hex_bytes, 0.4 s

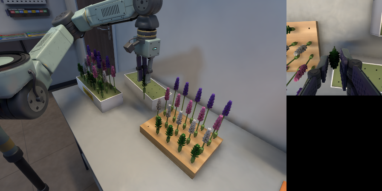R 14 258 502, 0 100 -1, -62 1 78, 20. Base. Camera 461, 1 56 83, 100 -2 0

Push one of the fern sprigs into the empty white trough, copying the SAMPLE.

561C1081F800800800DE5800800800
